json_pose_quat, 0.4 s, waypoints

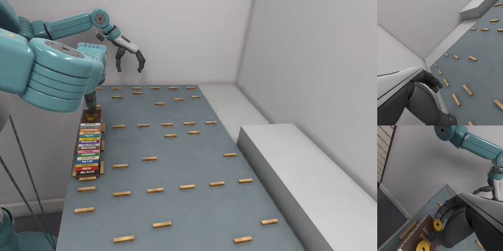R 336 168 86, 1 0 -100, -9 100 0, 28, tips 15 25 124, 24 68 125, 6 68 125. L 473 459 104, 0 0 -100, -100 0 0, 66, tips 15 -7 124, 21 -87 126, 4 -87 125. Base. Camera 413 -629 512, 26 81 -52, 97 -24 10
{"right": {"position": [0.336, 0.168, 0.086], "rotation": [0.006, -0.048, 0.999, -0.002], "gripper": 0.028, "thumb": [0.015, 0.025, 0.124], "index": [0.024, 0.068, 0.125], "middle": [0.006, 0.068, 0.125]}, "left": {"position": [0.473, 0.459, 0.104], "rotation": [0.001, -0.708, 0.707, 0.000], "gripper": 0.066, "thumb": [0.015, -0.007, 0.124], "index": [0.021, -0.087, 0.126], "middle": [0.004, -0.087, 0.125]}, "base": [0.000, 0.000, 0.000]}

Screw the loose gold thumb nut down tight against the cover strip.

{"right": {"position": [0.337, 0.169, 0.085], "rotation": [0.001, -0.372, 0.928, -0.002], "gripper": 0.029}, "left": {"gripper": 0.065}}
